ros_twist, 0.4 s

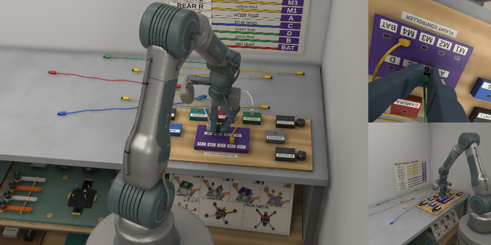R 364 -286 825, 1 7 -100, 35 93 7, 11. Base. Camera -881 94 1964, 74 -17 -65, -24 -97 -3

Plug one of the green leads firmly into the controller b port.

twist: {linear: {x: -0.004, y: 0.006, z: -0.033}, angular: {x: 0.02, y: 0.04, z: 0.00}}
gripper: {position: 0.000}
cmd_vel: {linear: {x: 0.000, y: 0.000}, angular: {z: 0.000}}
